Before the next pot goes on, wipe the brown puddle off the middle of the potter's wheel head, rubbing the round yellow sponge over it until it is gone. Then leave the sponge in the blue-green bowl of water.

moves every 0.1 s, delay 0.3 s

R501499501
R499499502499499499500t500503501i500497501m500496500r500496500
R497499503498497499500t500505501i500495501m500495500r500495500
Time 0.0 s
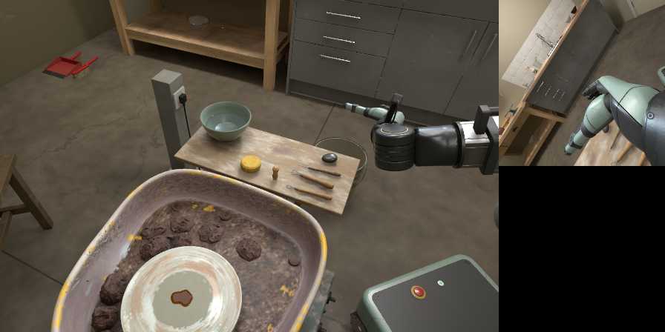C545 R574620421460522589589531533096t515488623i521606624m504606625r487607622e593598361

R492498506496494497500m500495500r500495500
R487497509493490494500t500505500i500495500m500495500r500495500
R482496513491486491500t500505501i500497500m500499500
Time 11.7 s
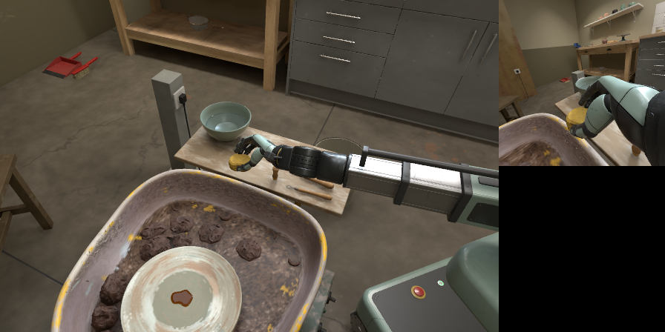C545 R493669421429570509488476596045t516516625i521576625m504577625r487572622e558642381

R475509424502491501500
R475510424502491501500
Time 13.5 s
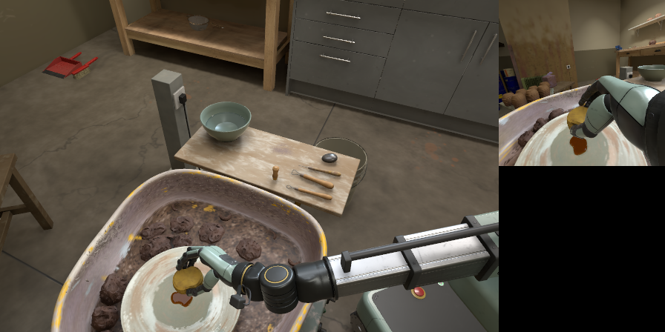C545 R466681340427568490459468585046t515516625i521576625m504577625r487572622e541654327

hold
hold
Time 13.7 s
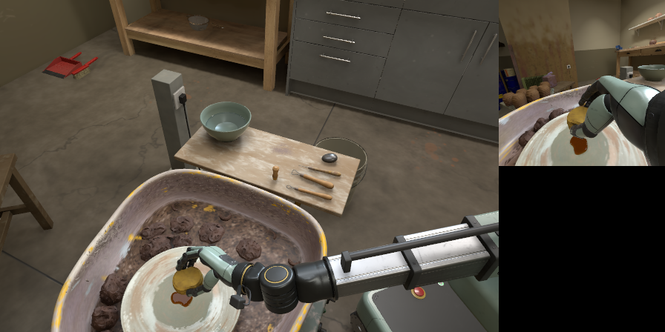C545 R465681340427568490459468585046t515516625i521576625m504577625r487572622e541653327

hold
R498505501
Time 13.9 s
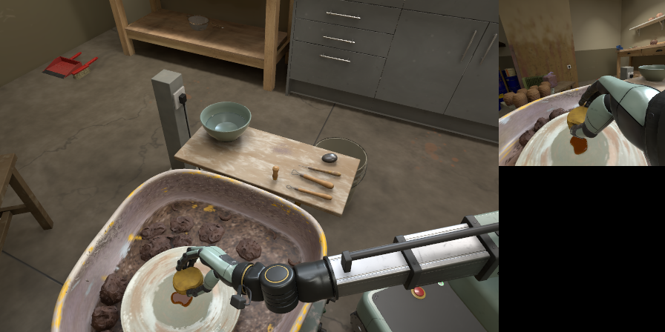C545 R466681340427568490458468585046t515516625i521576625m504577625r487572622e541654327

R494512500
R488526500
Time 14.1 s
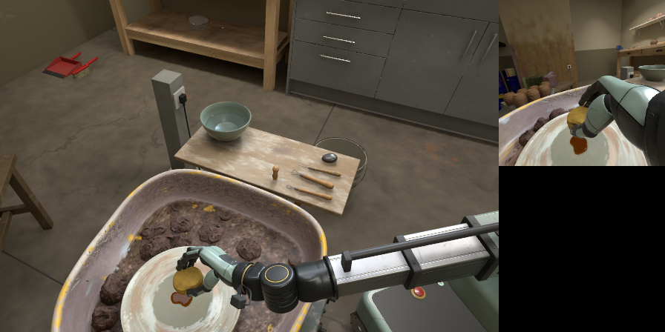C545 R466681340427568490458468585046t515516625i521576625m504577625r487572622e541654327

R484537499500501500500
R483540499
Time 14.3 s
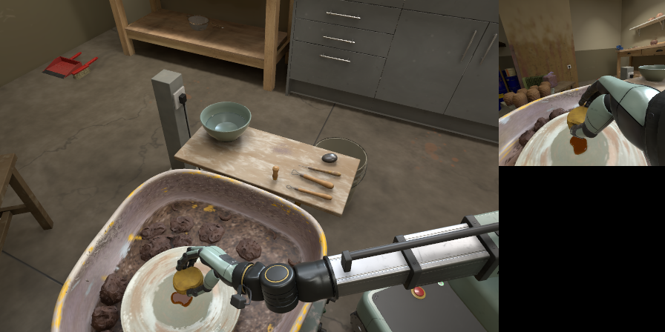C545 R465681340427568490458468585046t515516625i521576625m504577625r487572622e540655327

R485537499
R490529500
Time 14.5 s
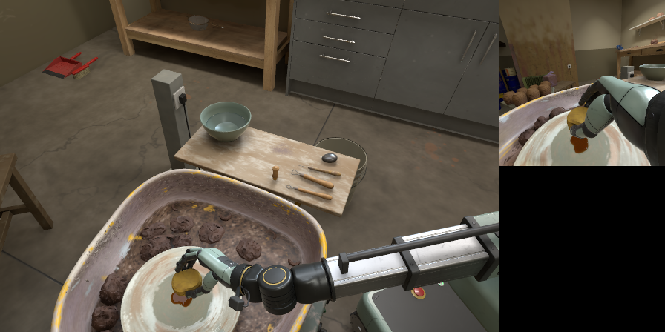C545 R464685339427568490458468585046t515516625i521576625m504577625r487572622e538659327

R494521500
R498514501
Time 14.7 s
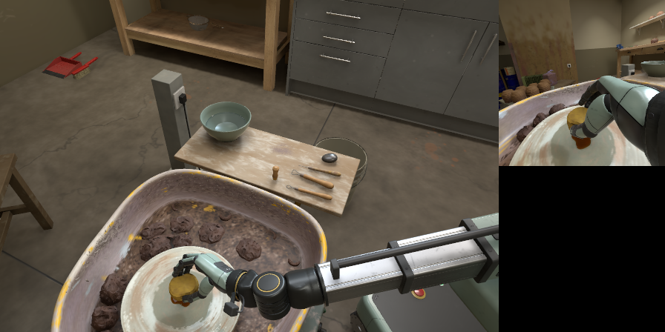C545 R462690339427568490459468585046t515516625i521576625m504577625r487572622e536662326

R499509501
R500506501
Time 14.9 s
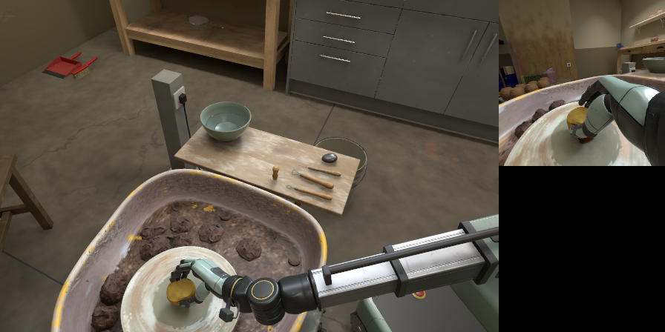C545 R459696339427568491459467585046t515516625i521576625m504577625r487572622e534668326

R500505501
hold
